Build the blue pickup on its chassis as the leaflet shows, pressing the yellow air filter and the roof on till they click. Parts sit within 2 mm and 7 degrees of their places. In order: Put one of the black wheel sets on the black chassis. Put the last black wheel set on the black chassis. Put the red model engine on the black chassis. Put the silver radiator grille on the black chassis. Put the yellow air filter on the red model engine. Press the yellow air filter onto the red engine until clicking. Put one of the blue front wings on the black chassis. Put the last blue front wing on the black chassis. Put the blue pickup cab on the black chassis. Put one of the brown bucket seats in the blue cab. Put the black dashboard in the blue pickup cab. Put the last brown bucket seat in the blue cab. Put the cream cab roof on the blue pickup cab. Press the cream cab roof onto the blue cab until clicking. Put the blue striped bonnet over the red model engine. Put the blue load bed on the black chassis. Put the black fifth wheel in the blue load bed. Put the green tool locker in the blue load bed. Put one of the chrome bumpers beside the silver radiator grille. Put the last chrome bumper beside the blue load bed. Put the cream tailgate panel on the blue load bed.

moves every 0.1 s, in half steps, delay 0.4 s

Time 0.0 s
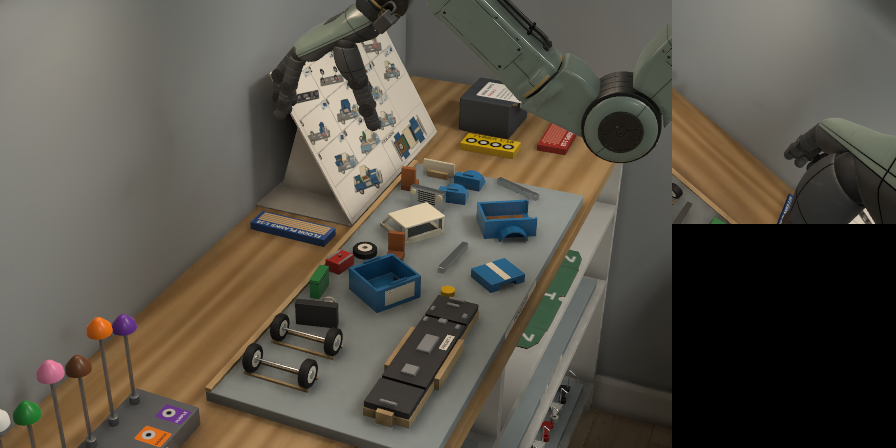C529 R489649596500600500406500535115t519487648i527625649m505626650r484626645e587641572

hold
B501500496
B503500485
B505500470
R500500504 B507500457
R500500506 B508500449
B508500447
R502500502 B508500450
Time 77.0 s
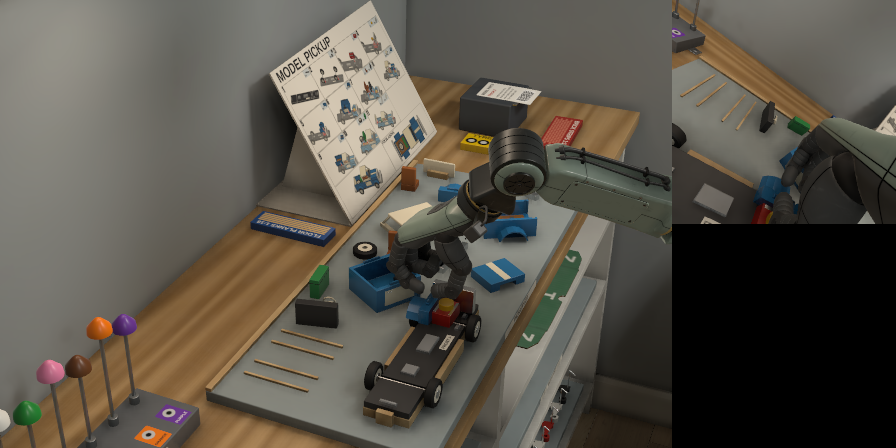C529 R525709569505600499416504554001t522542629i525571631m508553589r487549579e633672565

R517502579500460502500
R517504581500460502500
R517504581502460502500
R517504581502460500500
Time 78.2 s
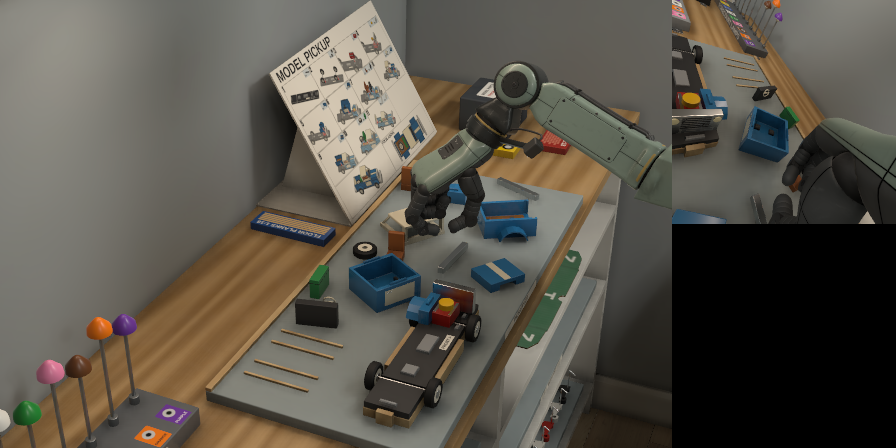C529 R534709615502600501403502477004t522540629i524573631m508553589r487549579e629671574

R518504591500454500500
R516502585502458500500
R515502575502462500500
R513502567500466498500
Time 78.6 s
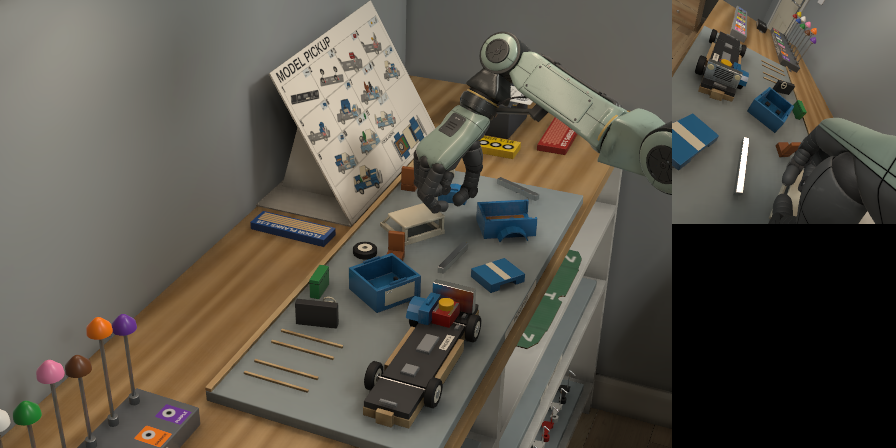C529 R539710638501600500419501442004t522540629i524573631m508553589r487549579e617665592

R511502563500468498500
R510502554500472500500
R508502542500478500500
R505500524502488500500
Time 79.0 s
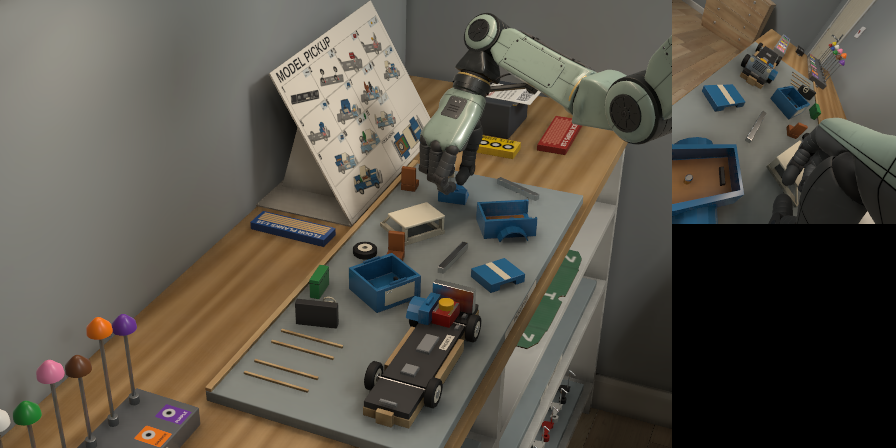C529 R542711656500600500441500419004t522540629i524573631m508553589r487549579e607655612

hold
hold
hold
R500518500
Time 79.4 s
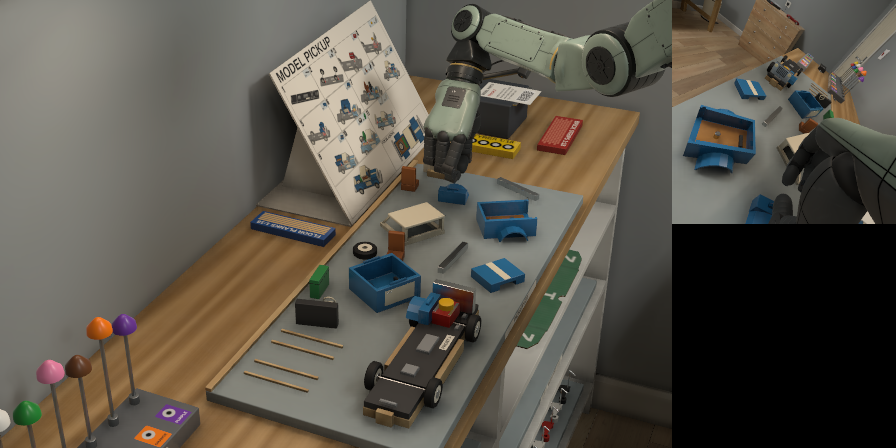C529 R544711667500600499458499409004t522540629i524573631m508553589r487549579e600642626

R500534500
R500536500
R500530500
R500518498
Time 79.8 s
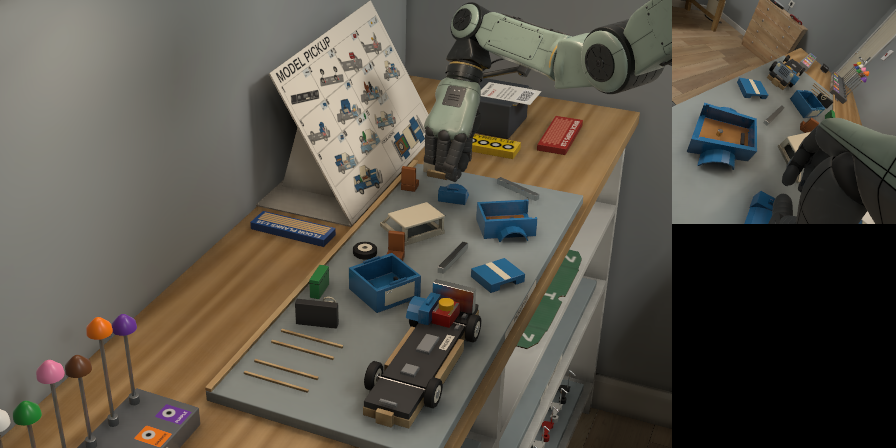C529 R544712667500600500458500409004t522540629i524573631m508553589r487549579e600641627

hold
hold
R502500500500500498500t500503500i500498500
Rt500506500i501495500
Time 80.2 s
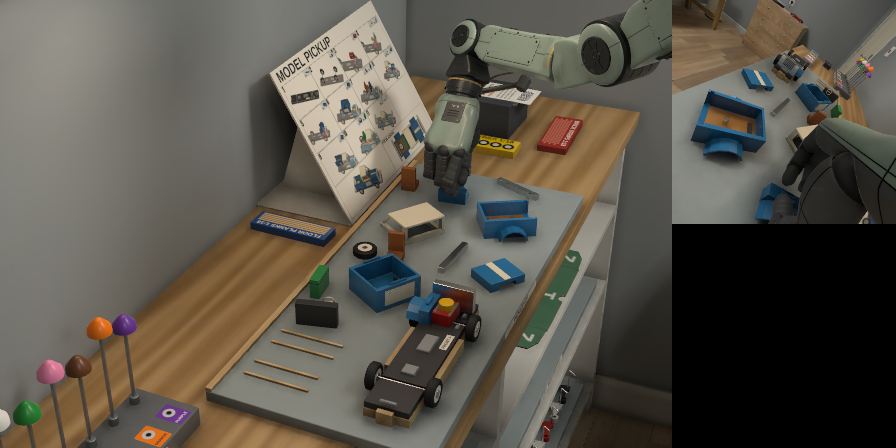C529 R544719667500600500458500409004t522540629i524573631m508553589r487549579e599639628

hold
Rt500504500i501495500
Rt500503500i500495500
R500500500t500503500i500495500
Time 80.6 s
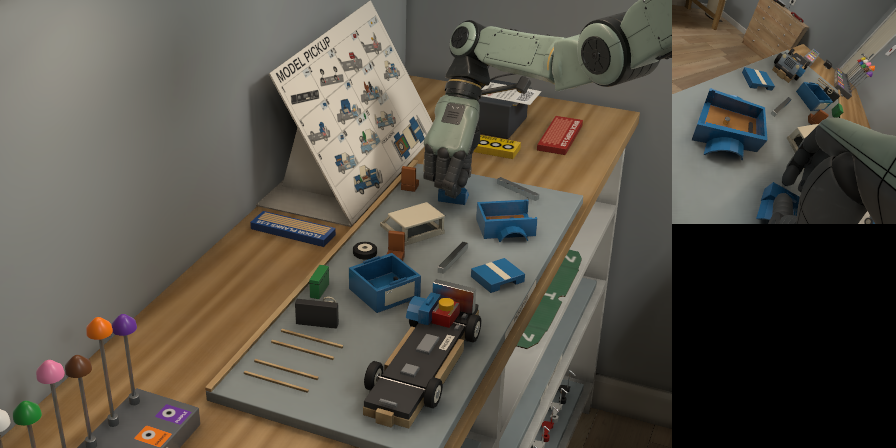C529 R544719667500600500458500409002t522541629i524572631m508553589r487549579e598639628

Rt500504500i500495500
Rt500501498i500498499
Rt501505496i501495496m500500497r500500498
Rt502510493i502491493m500500496r500500496
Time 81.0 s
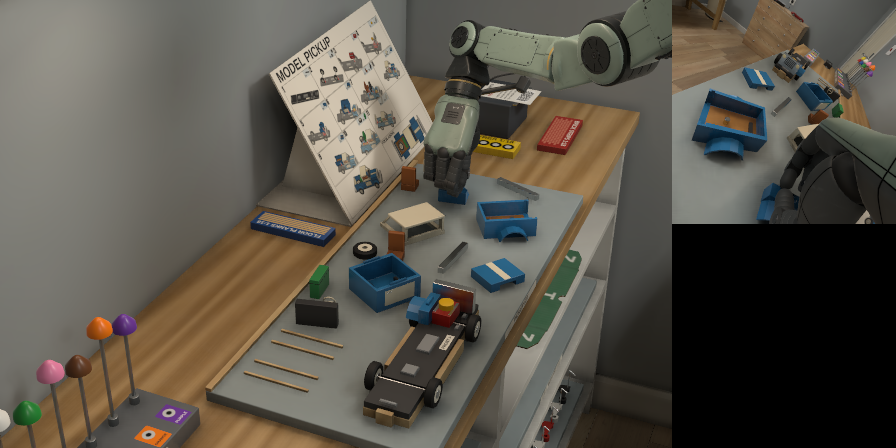C529 R544719667501600500458501409000t522546629i525566631m508553589r487549579e598639628

Rt502511494
R500496500t502512494i502490494m500500496r500500497
R500480500m500500496r500500497
R500464498500502500500r500500497
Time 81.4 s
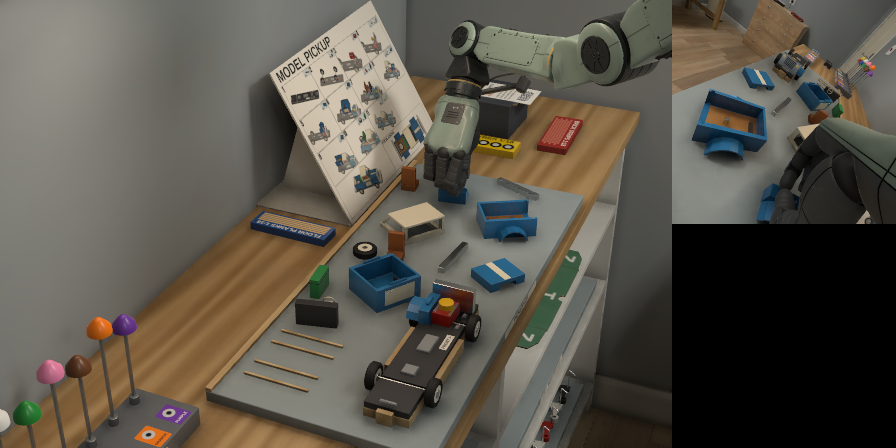C529 R544719667501600500458500409000t522546629i525565631m508553588r487549578e598639628

R499454488500506500500m500500496r500501497
R497450478500510500500m500500496r500501497
R497452466500516500500
R496466452500522500500m500500497r500501497
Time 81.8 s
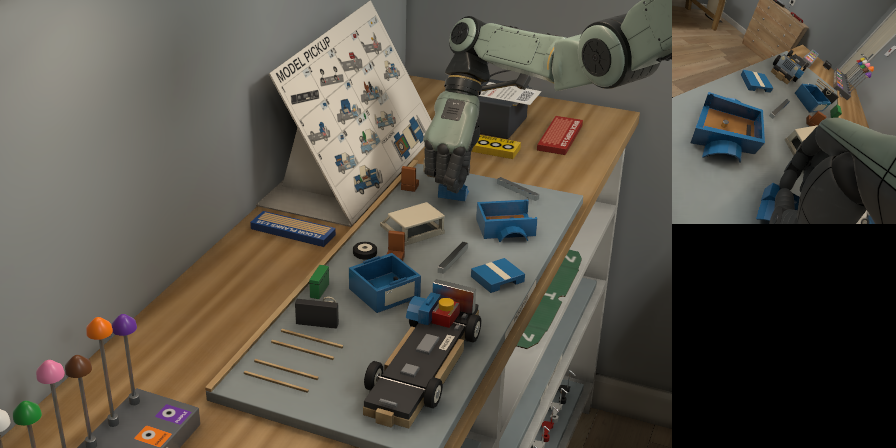C529 R544716667500600500458501409000t522546629i525565631m508553583r487549574e599639628

R495478440498526500500
R495482436498530500500m500501498r500501498
R495486432500532500500
R493492422500536500500
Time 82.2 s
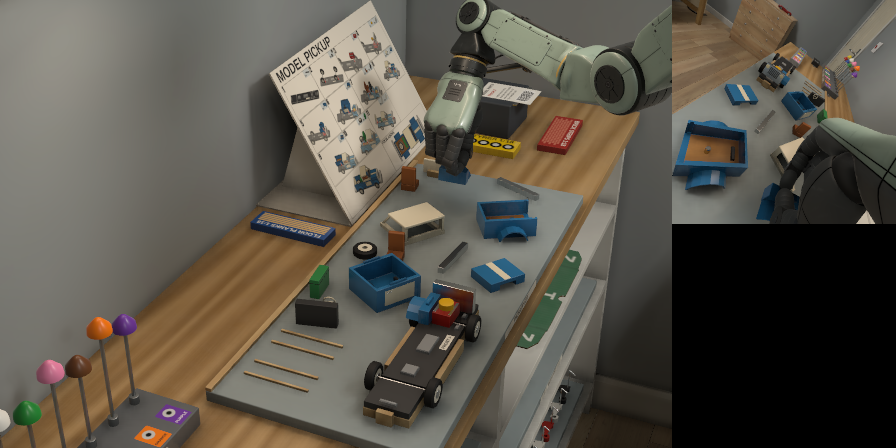C529 R544706662500600501449501414000t522546629i525565631m508553578r487550570e603647621

R492494412498540502500
R492494404498546502500
R490494397500548500500
R491494392500550500500
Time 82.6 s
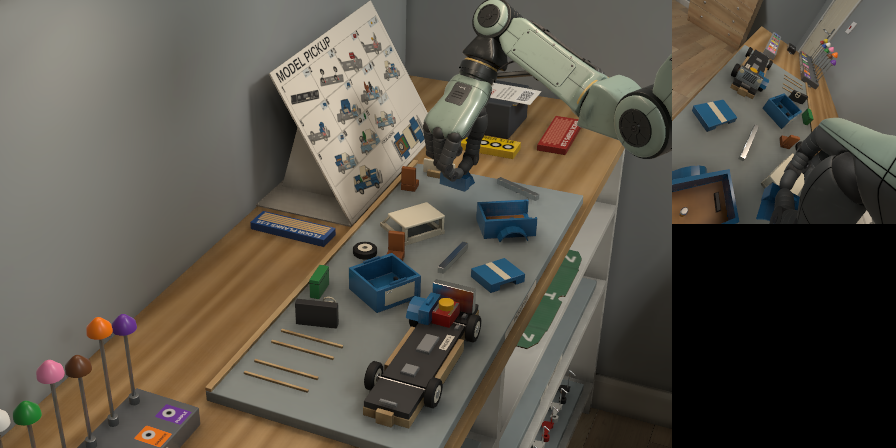C529 R543702647501600501430502428000t522546629i525565631m508554576r487551568e610658607

R491492388500554502500
R491492392500552502500
R492494402500546502500
R492494410498542500500
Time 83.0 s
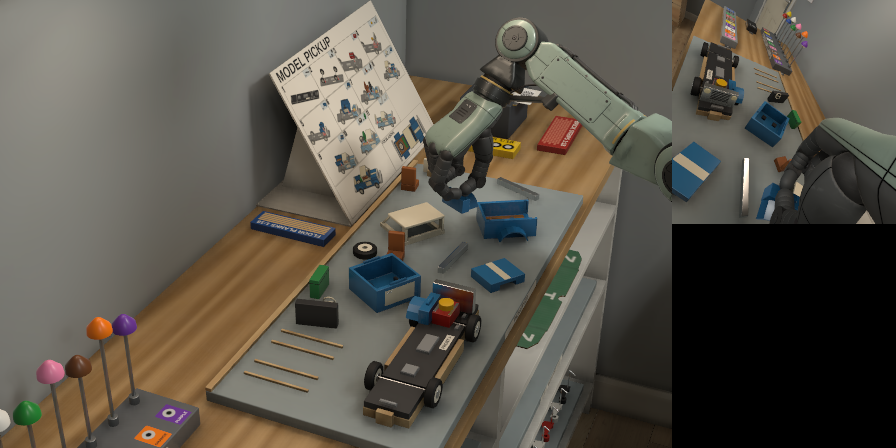C529 R541701626501600501410502457000t522546629i525565631m508554576r487551568e621668587

R493494418498538500500
R493496426500536502500
R493496428500536502500
R493494428498534500500
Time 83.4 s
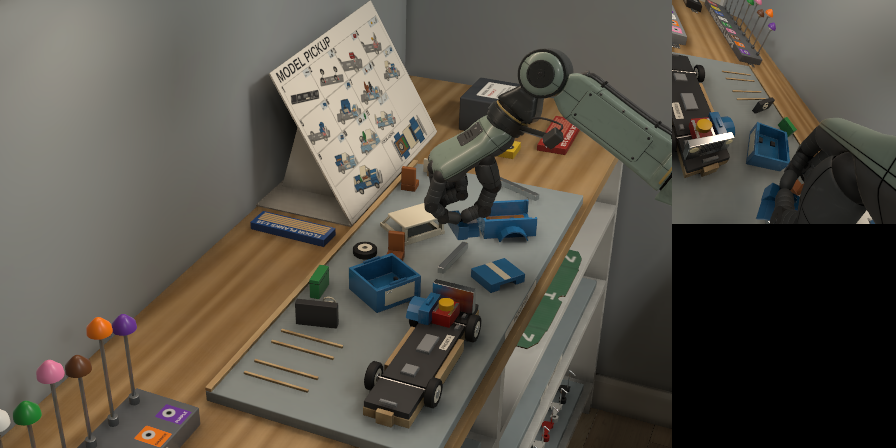C529 R539699603501600502400501493000t522546629i525565631m508554576r487551568e636672569

R493496428498532500500
R493496430498532500500
R495498430498534500500
R493502428498534500500
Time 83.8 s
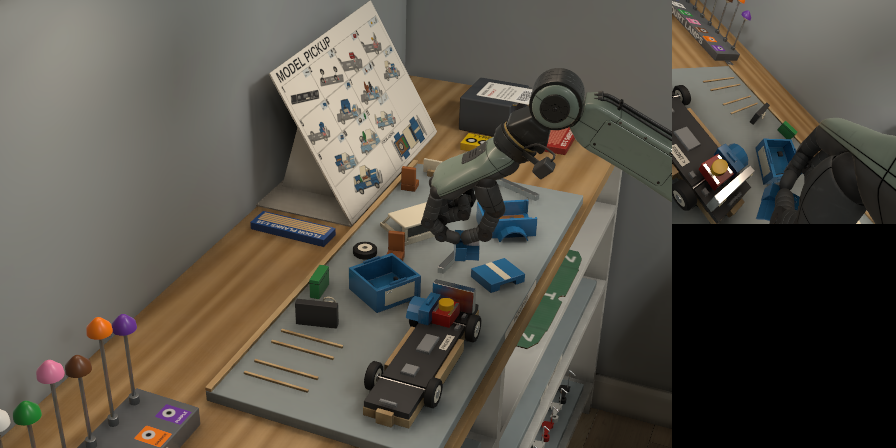C529 R537698586501600501402501521000t522546629i525565631m508554576r487551568e645672564

R494514442500528500500
R495534466500516500500
R499546486498506500500
R500548496
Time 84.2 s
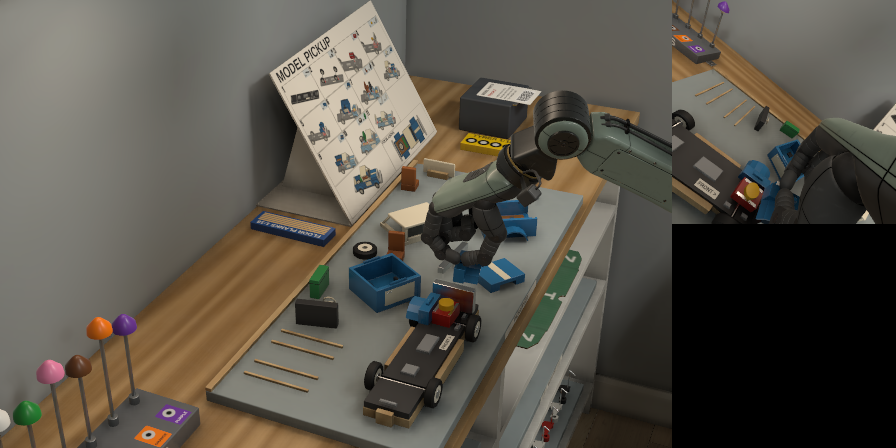C529 R536698570501600501411501545000t522546629i525565631m508554576r487551568e645672566

R502536500
R502518500
hold
hold
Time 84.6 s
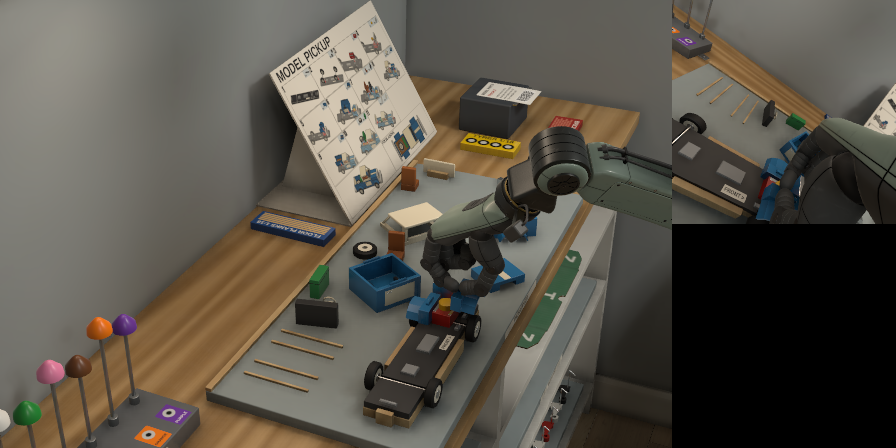C529 R535705563502600500416501555000t522546629i525565631m508554576r487551568e643672566

hold
R500500502498500498500
R498502502494500496500
R498504502
R500504502498500498500
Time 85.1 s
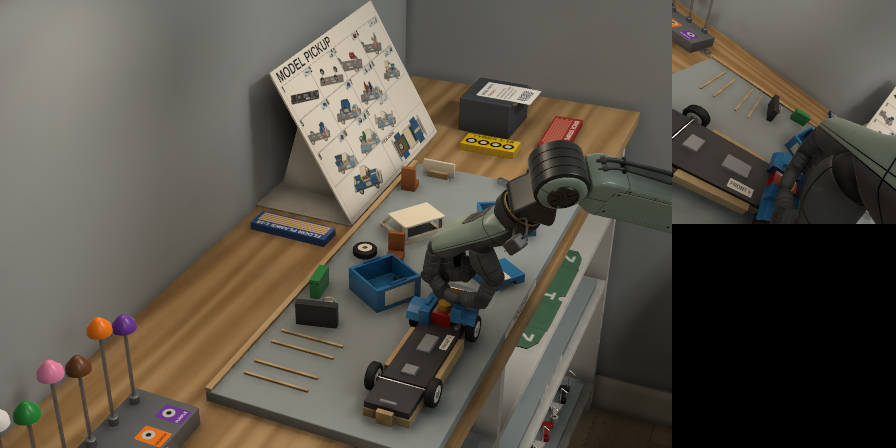C529 R535709563501600500416501555000t522546629i525565631m508554576r487551568e645672567

R500504502
R500506500
R500506500
R500506500
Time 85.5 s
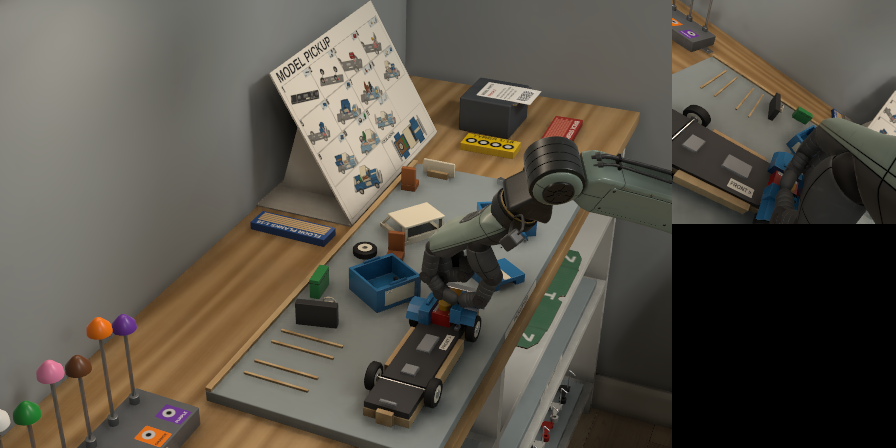C529 R535709563503600497416504555000t522546629i525565631m508554576r487551568e643672566

R500508500
R502508500
R502506500
R500504500
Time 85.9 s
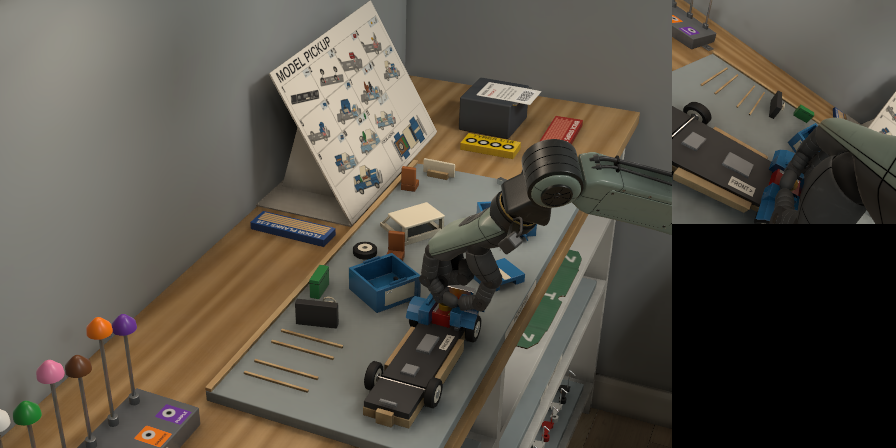C529 R535711563504600497416505555000t522546629i525565631m508554576r487551568e643672566

hold
hold
Rt501506497i501495498
R500502500t501500500i500499500
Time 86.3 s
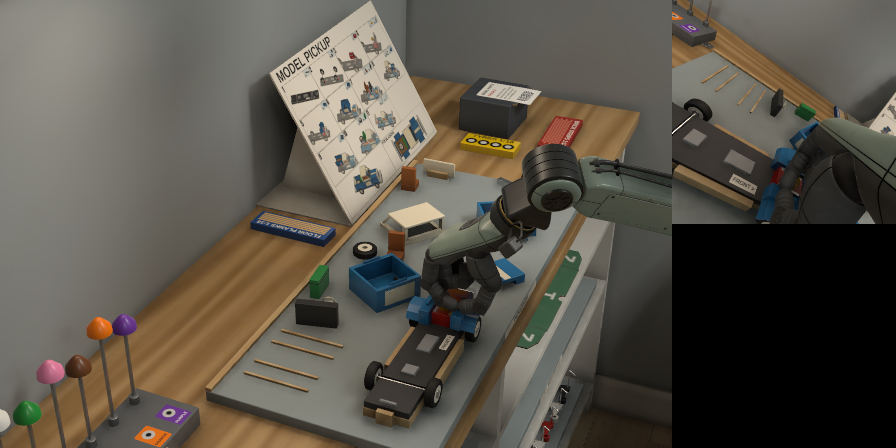C529 R535712563504600497416505555000t522546629i525565631m508554576r487551568e644672566

Rt500499500i500501500
Rt500499500
Rt500498500i500502500
Ri500503500
Rt500497500i499505501
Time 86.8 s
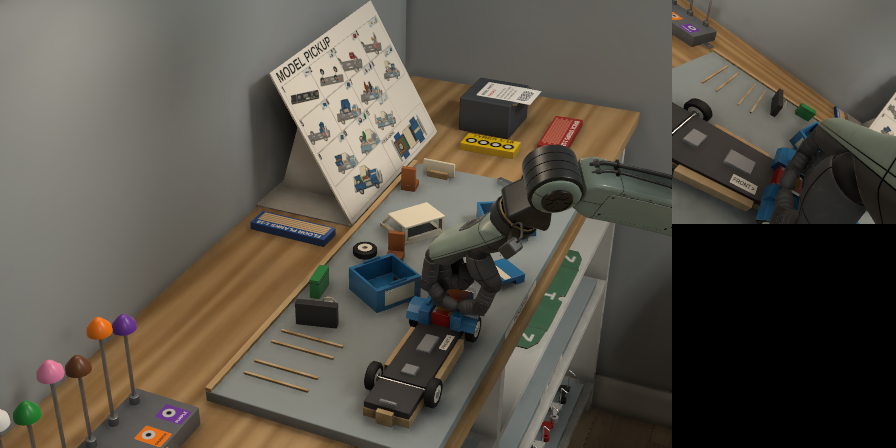C529 R535712563504600497416505555000t522546629i525565631m508554576r487551568e644672566

Ri499505501
Ri499505501
Ri499505501
R500490502
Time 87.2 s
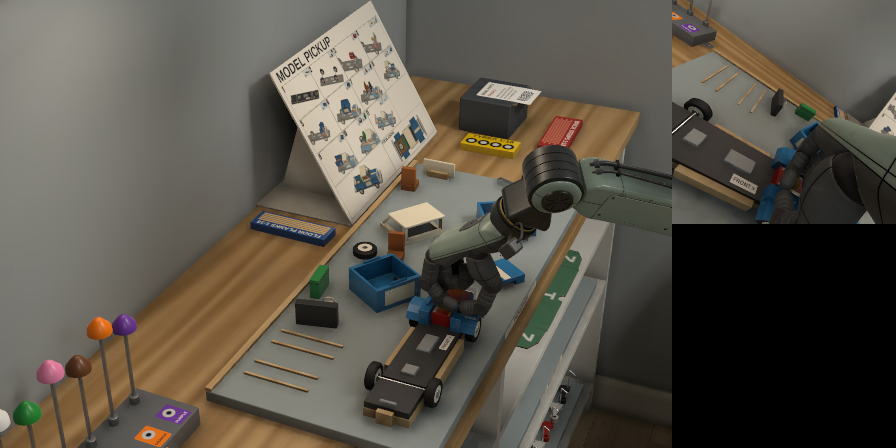C529 R535713563504600497416505555000t522544629i525566630m508554576r487551568e644672566

R500470502
R498452500i500500501m500499503r500499503
R498440500i500498500m500499507r500499506
R500450500m500500507r500499506
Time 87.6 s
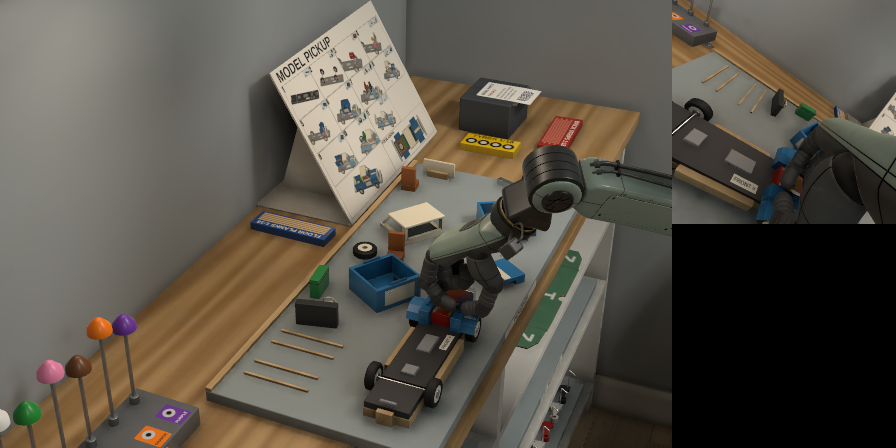C529 R535713563504600497416505555000t522542629i524569630m508554576r487551568e644672566

R500476500t500501499m500500507r500499507
Rm500500506r500499506
R500500500m500499505
Rm500500503
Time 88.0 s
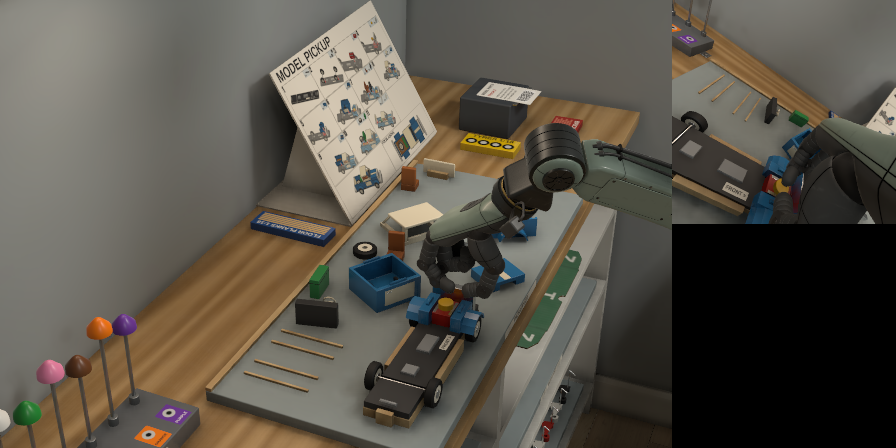C529 R535703564503600497416504555001t522542629i524572631m508553579r487550571e642672566

Rt500499502i500501503
Rt500490511i498512513m499501514
Rt500470520i500531520m498515540
Rt501458518i505546515m498547556
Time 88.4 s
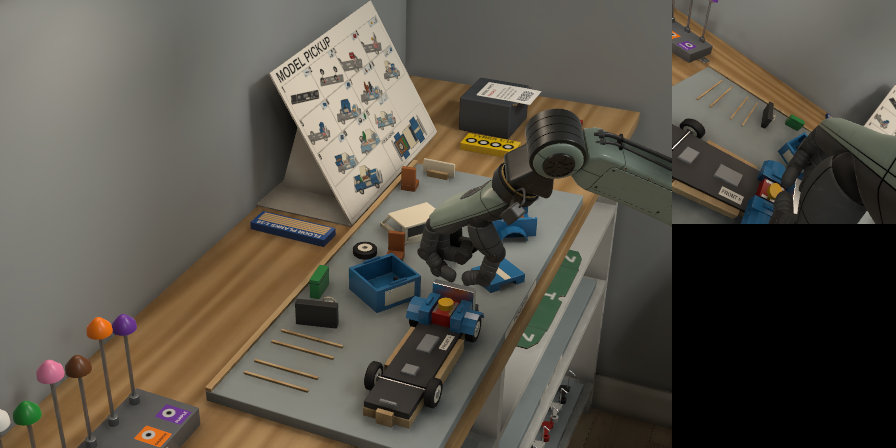C529 R535700564504600497416505555000t522543629i524571631m508552587r487549579e640672566

Rt499458509i504539505m500564547
Rt498472500i507520499m502558522
Rt497485498i504509498m502533504
Rm501514499
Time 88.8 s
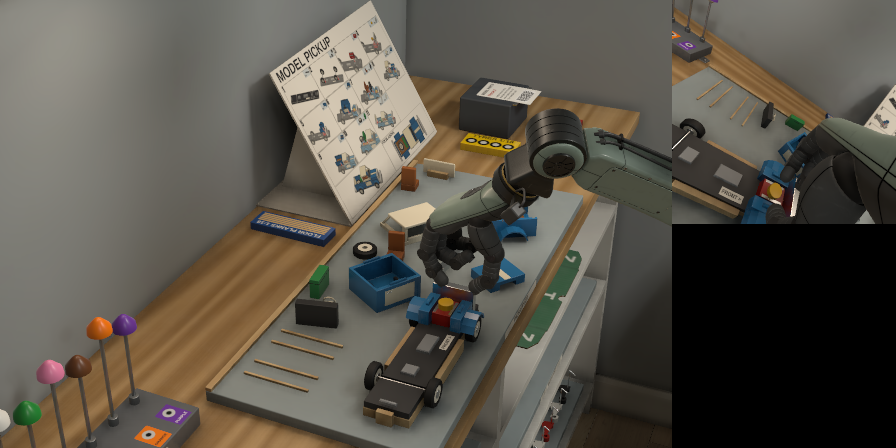C529 R535700564504600497416505555031t522525644i523592649m507557616r487549579e640672566

hold
hold
R487500515500506500500t500505501i500495501m500496500
R473502533500514502500t500508501i500491501m500492500
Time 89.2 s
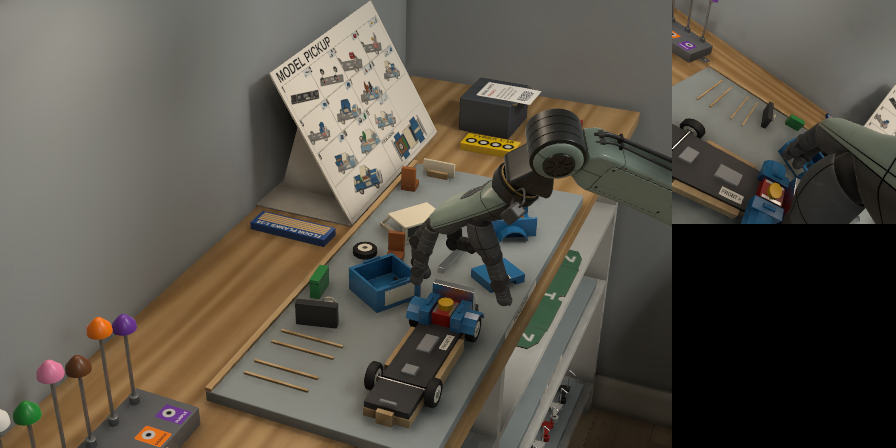C529 R535700564504600497416505555115t520488648i530624650m508623650r487549579e640672566

R456504552502522502500t500508501i500489500m500489500
R443506570504528502500t500506501i500491500m500489500
R435506577504532502500t500505500i500497500m500495500
R433506579504532502500t500504500i500498500m500497500
